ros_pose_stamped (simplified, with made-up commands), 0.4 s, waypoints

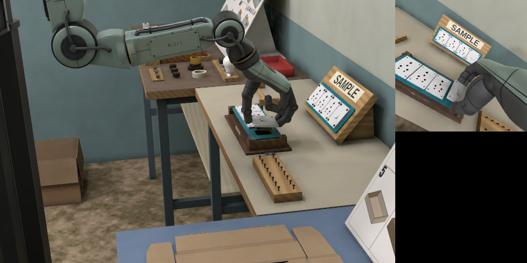R 527 130 74, -14 8 -99, 96 24 -11, 59, tips 20 16 149, 31 94 150, 8 94 150, -14 49 76. Base. Camera 528 -1388 619, -10 93 -36, 99 9 -4
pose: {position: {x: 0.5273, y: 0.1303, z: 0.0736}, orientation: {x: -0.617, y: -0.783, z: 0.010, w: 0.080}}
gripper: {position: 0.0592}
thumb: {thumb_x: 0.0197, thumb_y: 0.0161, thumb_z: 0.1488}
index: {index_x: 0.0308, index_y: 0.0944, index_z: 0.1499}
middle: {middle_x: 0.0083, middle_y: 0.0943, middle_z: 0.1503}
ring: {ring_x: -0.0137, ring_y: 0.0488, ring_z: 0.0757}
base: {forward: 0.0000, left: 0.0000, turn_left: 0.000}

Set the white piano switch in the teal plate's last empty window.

pose: {position: {x: 0.5273, y: 0.1303, z: 0.0676}, orientation: {x: -0.609, y: -0.789, z: 0.001, w: 0.081}}
gripper: {position: 0.0556}
thumb: {thumb_x: 0.0197, thumb_y: 0.0185, thumb_z: 0.1488}
index: {index_x: 0.0305, index_y: 0.0929, index_z: 0.1497}
middle: {middle_x: 0.0083, middle_y: 0.0924, middle_z: 0.1499}
ring: {ring_x: -0.0137, ring_y: 0.0489, ring_z: 0.0754}
base: {forward: 0.0001, left: 0.0000, turn_left: 0.000}
